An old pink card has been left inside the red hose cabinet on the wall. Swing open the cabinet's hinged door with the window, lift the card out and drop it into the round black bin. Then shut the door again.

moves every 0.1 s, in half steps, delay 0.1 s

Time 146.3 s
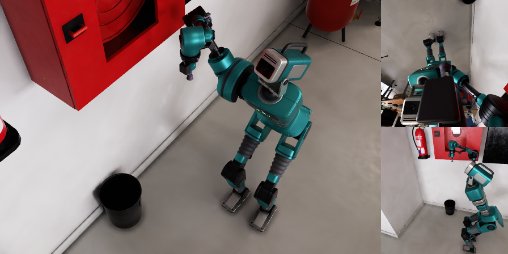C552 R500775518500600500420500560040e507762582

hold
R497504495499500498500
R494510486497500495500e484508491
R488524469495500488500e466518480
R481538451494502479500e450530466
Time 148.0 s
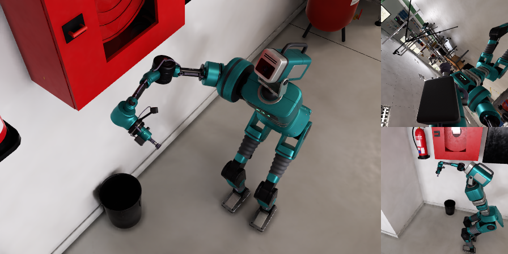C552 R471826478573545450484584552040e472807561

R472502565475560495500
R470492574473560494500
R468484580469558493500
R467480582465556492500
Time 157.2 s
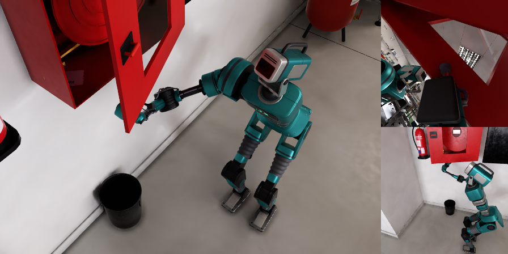C552 R462780534551429549436430466040e474852561

R548498485502502513500e496494505
R561496483502502515500
R572498484501502517500
R575498487499502518500
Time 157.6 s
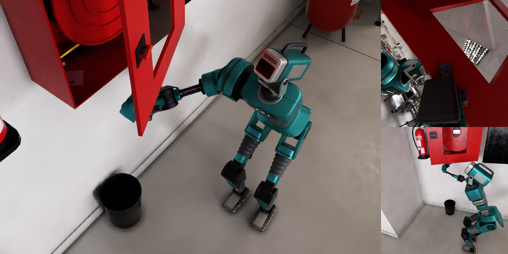C552 R473780531560435546444425467040e474851562

R574498489497500518500
R575498493495498515500
R574498497494498515500
R573500501494498515500
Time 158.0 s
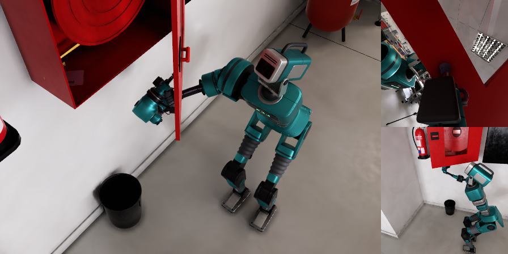C552 R489779529568444548454417468040e474852560

R570500504492498514500
R567498507492498512500
R562498508492498512500
R555500510493500510500
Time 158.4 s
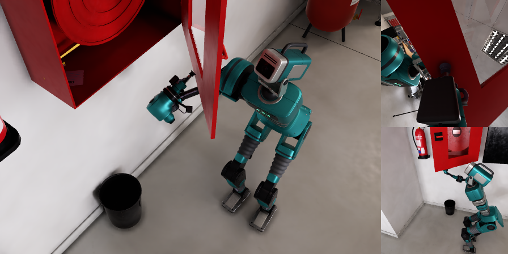C552 R505779530572454553463411473040e475852556

R551500511493500508500
R547498512493498508500e498490491
R540498512493498508500
R536500513494498507500
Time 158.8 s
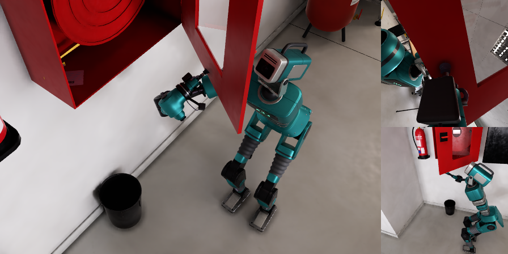C552 R517779532574463556470407477040e475850553

R532500512494500505500
R526498510496500505500
R522498509496500505500
R517500507
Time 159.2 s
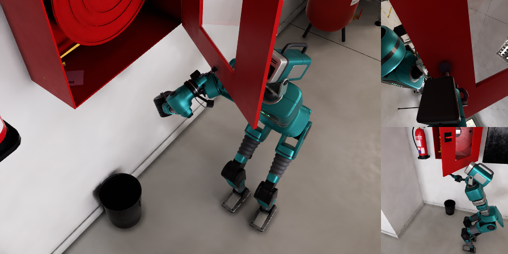C552 R524779535575468558475405481040e475849551

R512500503499498502500
R508500502
hold
R502500501
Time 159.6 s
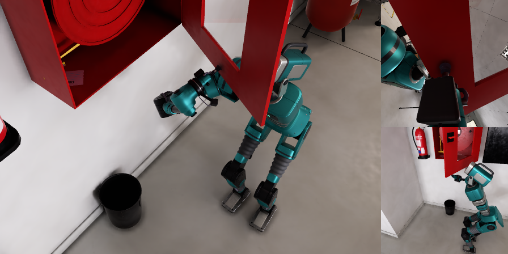C552 R527779536575470559477404482040e475848550

hold
R502500501498500501500
hold
hold
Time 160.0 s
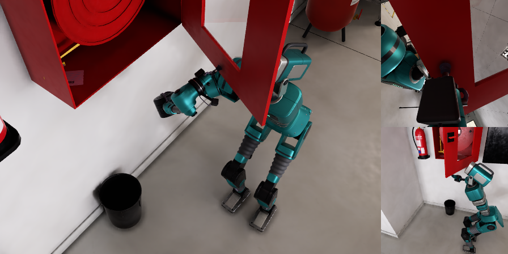C552 R528779536575471559477404483040e475848550

hold
R494498500501498498500
R486496498501492498500
R474492496499486496500
R462488495500480494500
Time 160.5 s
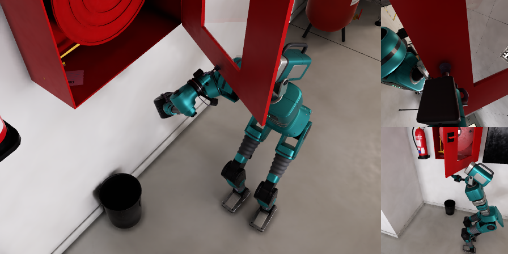C552 R525778536572470562477404482040e475848549

R450482493498474493500
R440480491497468491500
R434480489497464489500
R433480488498464491500
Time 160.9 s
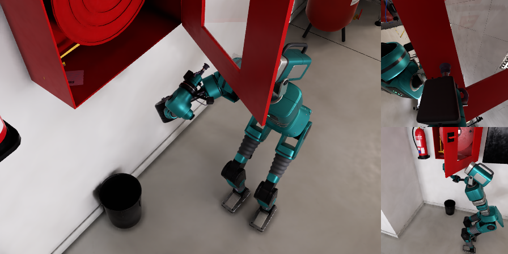C552 R514774534556467576475406478040e477847542

R431482486497464491500
R431482486497464491500
R431482486497464491500
R431482486495462490500
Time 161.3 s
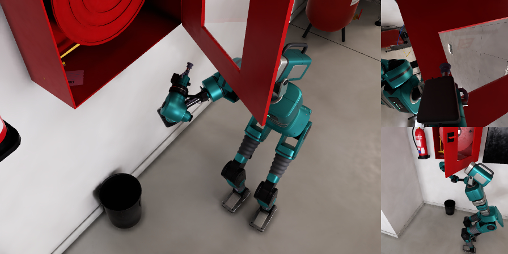C552 R498770531531467589475407474040e480844534

R430484483493462489500e529488450
R430484481492464491500e540494441
R429486479492464491500e544492444
R427488480492464491500e536484455
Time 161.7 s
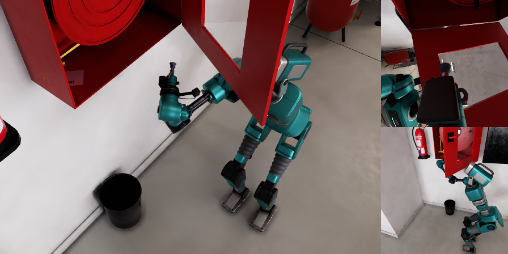C552 R483766527504470595476407472040e486841524

R427488480492464491500e535480458
R425490478490464493500e529474467
R428492476488464492500
R425494478486464492500
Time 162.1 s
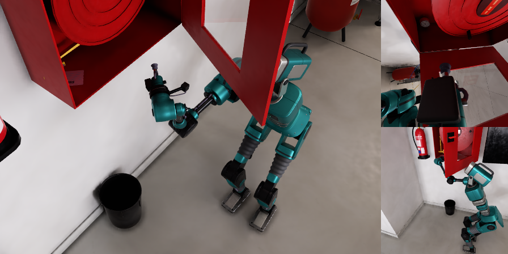C552 R466764522477478595478406473040e493836515

R423494477486464492500
R424494475485466494500
R426498476483466493500
R425500478484466491500
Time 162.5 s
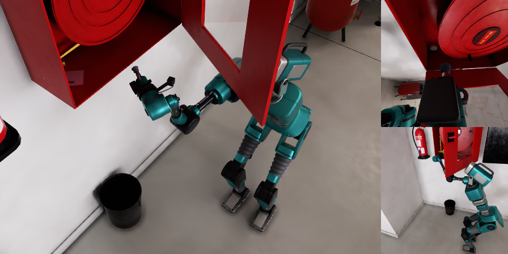C552 R450763517453491588479405479040e495827513

R423500479484466491500
R422502483481466492500
R420506487480468490500
R422510489482470490500
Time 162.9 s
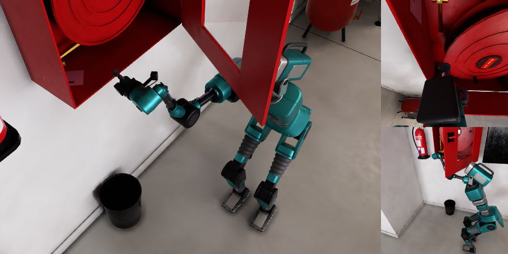C552 R433764513433506574476404486040e495818513

R430510496484474491500
R443510502486480492500
R460508503489486495500
R477504501494492498500
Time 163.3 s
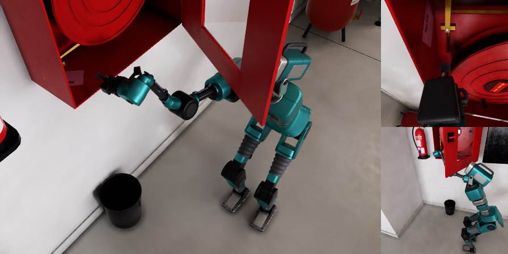C552 R419766512423519561471404493040e494810517

R489502501498496499500
hold
hold
hold
R495502503498498499500
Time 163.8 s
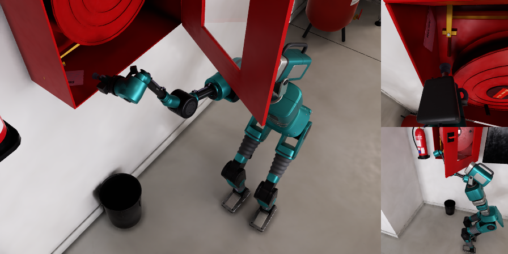C552 R417767512421520558471404494040e493809518

R488504505497498497500
R476508510495496494500
R465514513493492494500
R452520515490488491500
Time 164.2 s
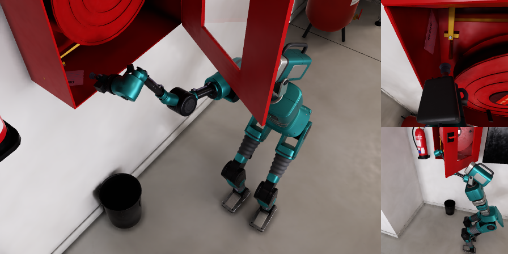C552 R413768513420524556468405496040e492808519

R444524521487484488500
R438528525485482487500
R433530528483480487500
R436532527484478485500
